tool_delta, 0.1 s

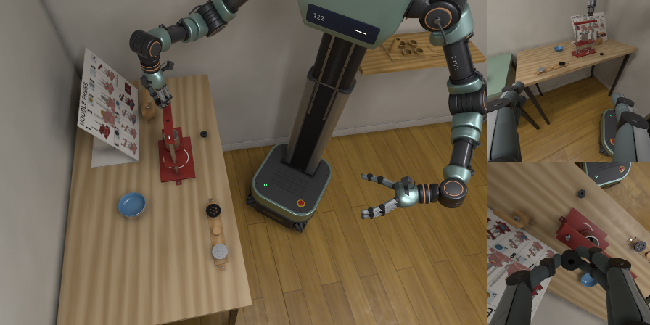R -259 858 805, 0 100 0, 77 0 -64, 20, tips 0 -17 145, 12 19 146, -12 20 146. L 436 897 467, -89 41 17, 24 11 97, 126, tips 0 75 145, 12 -74 147, -12 -74 147. Base. Camera 1152, 4 84 54, 100 -5 0

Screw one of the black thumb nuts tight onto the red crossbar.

R500501502499501499485t500519492i500484494m500484494 L500500500500500500500 B500500500
